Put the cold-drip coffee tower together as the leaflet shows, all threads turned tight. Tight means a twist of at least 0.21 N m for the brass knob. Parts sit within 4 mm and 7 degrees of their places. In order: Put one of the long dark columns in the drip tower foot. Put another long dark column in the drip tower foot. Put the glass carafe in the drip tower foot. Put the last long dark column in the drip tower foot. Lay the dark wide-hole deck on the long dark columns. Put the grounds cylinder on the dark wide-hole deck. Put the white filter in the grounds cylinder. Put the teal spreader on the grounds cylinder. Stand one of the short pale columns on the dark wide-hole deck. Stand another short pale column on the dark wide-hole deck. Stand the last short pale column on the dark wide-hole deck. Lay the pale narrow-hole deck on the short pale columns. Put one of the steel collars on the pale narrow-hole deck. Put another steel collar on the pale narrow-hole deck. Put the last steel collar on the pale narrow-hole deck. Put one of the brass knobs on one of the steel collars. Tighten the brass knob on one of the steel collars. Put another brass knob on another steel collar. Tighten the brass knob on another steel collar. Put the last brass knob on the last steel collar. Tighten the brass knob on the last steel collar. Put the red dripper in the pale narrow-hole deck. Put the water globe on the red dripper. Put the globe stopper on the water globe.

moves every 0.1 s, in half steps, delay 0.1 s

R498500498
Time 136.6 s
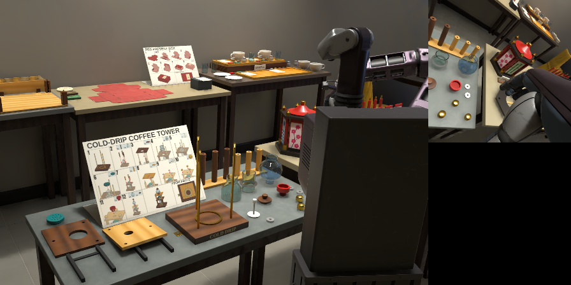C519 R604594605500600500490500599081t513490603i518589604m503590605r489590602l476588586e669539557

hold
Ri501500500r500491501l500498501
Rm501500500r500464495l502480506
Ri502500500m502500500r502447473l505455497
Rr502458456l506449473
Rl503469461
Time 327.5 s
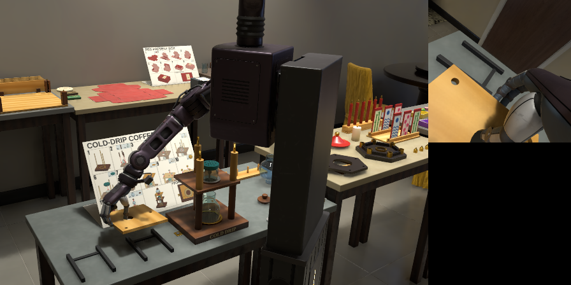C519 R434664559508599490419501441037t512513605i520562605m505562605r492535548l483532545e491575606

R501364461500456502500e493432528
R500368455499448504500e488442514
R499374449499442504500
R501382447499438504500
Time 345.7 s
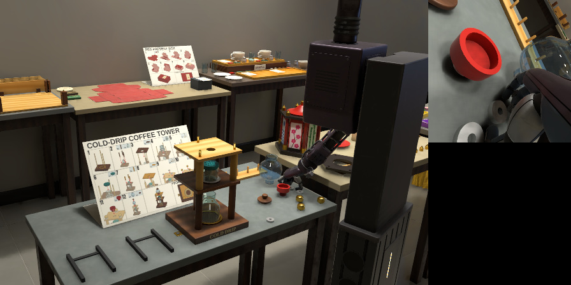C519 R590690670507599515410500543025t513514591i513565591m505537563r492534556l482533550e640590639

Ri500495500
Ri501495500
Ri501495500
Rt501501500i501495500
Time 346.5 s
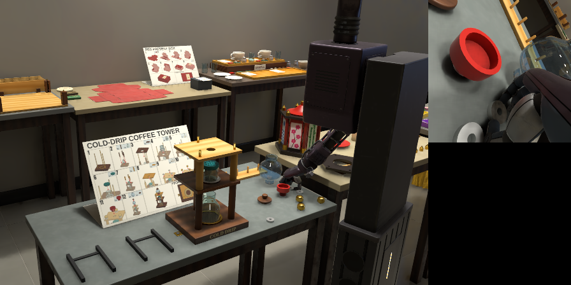C519 R590690670507599515410500543014t514519591i514556592m505536563r492534556l482533550e640590639

Rt500505498i501495497m500500497r500500497l501500498
Rt500507498i501494497
Ri501493497m500500497l501500498
Rt500506498m500500497r500500498l500500498
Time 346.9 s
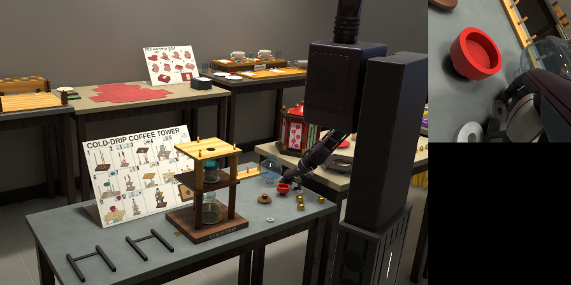C519 R590690670507599515410500543013t514521590i515556591m505537559r492534553l483533548e640590639

Rr500500498
Rm500500497r500500498l500500498
hold
R498494498m500500498r500500498l501501498
R498470498m500500498r500500498
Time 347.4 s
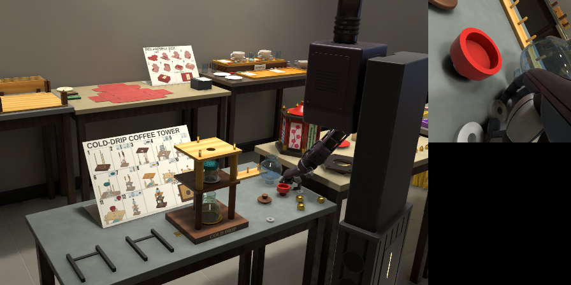C519 R590690670507599515410500543012t514521591i514556591m505537556r492534551l482533546e640590639

R498438500
R498406500i501492497m500501498r500501498l500500498
R493384493500498500500
R474380478500488500500
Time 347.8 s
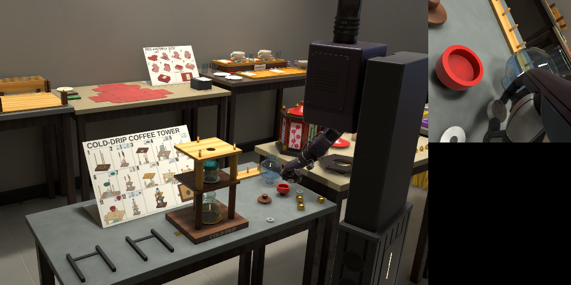C519 R589676670507599516410500543013t514521590i514556592m505537553r492534549l483534544e645575646

R449382465500476500500
R426396452500466498500t499505498r499501499l500501500
R413404445500460498500
R406414440500458500500e468466524
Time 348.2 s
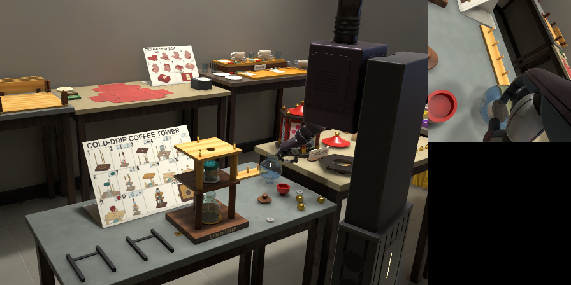C519 R580655664505598517404500529013t514521590i514556592m505538553r492535548l482534543e647564650

R403420436498456500500
R401424435498454500500
R397426433500452500500
R396430431500452500500
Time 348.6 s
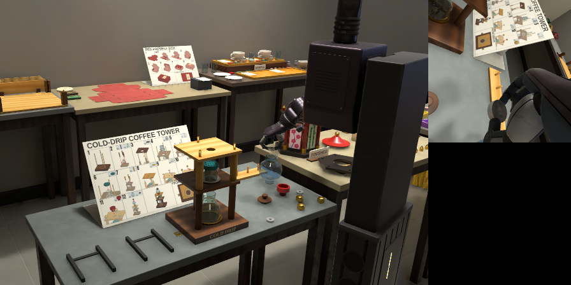C519 R561639651500599517400500499013t514522591i514556592m505538553r491535547l482535543e639558655

R396434431500452500500
R394436430500452500500e388456520
R394440432500452500500
R394442430500452500500
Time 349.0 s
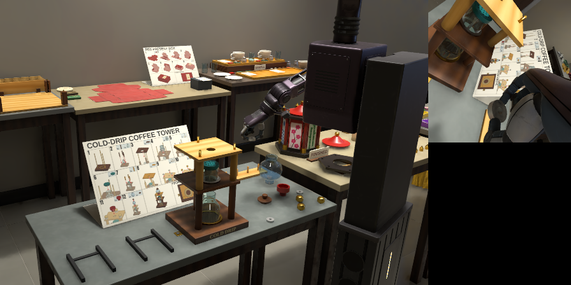C519 R537624636494598517407501462013t514522591i514556592m505538553r491535547l482535543e613549660

R392444428498450500500
R391448426498450500500
R390452428500450500500
R392456428500450500500
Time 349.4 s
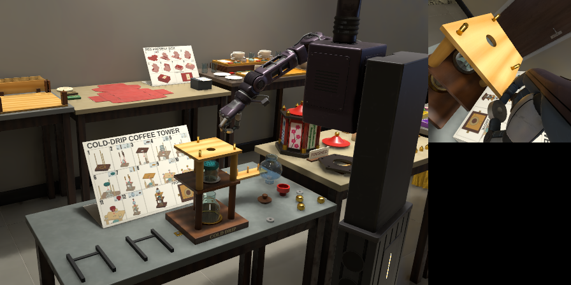C519 R515613622489599513426501433013t514522591i514556592m505538553r491535547l482535543e587540656

R398464429500452500500
R413478436498458500500
R430492448498466502500
R458514469500478502500
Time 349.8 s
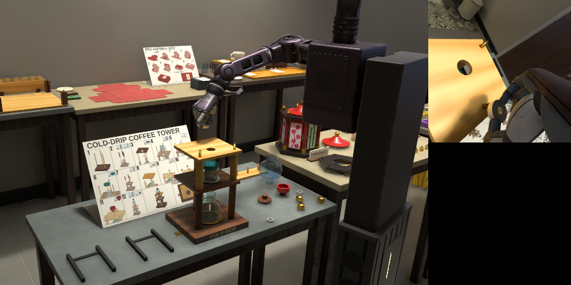C519 R497607610486599509448501414013t514522591i514556592m505538553r491535547l482535543e572545649

R481526485
R497522494
Re498500498
hold
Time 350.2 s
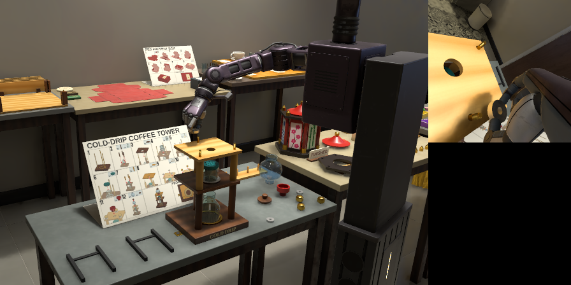C519 R491611606485599508457501410013t514522591i514556592m505538553r491535547l482535543e566550644

hold
Ri502491496r500501499
hold
hold
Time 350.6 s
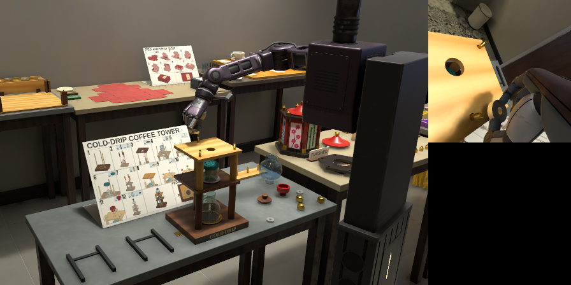C519 R491611606485598508457501410013t514522591i515556592m505538553r491536547l482535543e566550644

hold
R503500495
hold
hold
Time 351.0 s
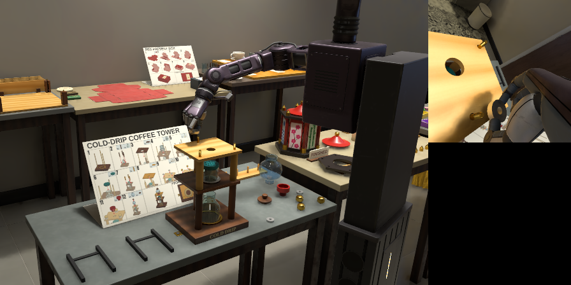C519 R491611606485598508457500410013t514521591i515556592m505538553r491536547l482535543e566550644

R500498498
hold
R502500498
R508502501
